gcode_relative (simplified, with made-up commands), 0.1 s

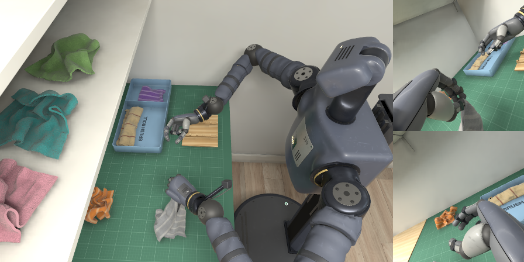R 552 -117 964, 32 88 -34, 94 -34 0, 23, tips 15 28 124, 23 66 125, 6 66 125, -10 40 66, -21 39 60. L 509 90 961, 23 -37 -90, -71 57 -41, 0, tips 16 -44 122, 24 -55 124, 6 -54 124, -10 -43 56, -22 -42 51. Base. Camera 427 546 1840, 3 -63 -78, -100 -5 0

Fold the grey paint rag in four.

T1 G91 G1 X0.0 Y0.0 Z0.0 A0.0 B0.0 C0.0 S23.6
T2 G91 G1 X4.9 Y-7.2 Z-0.3 A0.5 B0.0 C-2.4 S0.0
